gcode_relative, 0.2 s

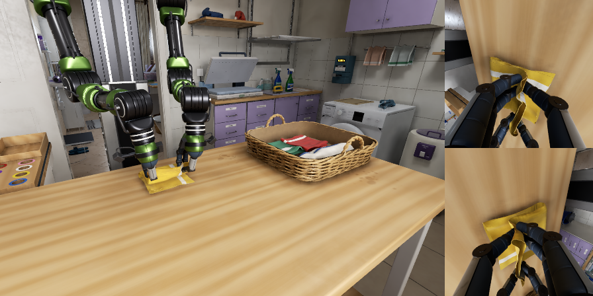R 521 -47 925, -48 15 -87, -87 2 48, 0, tips 0 -7 147, 12 4 147, -12 5 148. L 525 61 925, -48 -13 -87, 87 -2 -49, 0, tips 0 9 145, 12 -4 147, -12 -3 148. Base. Camera 1187 -195 1263, -79 49 -36, 53 85 0

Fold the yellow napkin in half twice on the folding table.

T1 G91 G1 X2.8 Y-0.3 Z-6.8 A0.0 B0.5 C-0.4 S0.0
T2 G91 G1 X3.2 Y0.3 Z-6.4 A-0.2 B0.4 C-0.3 S0.1
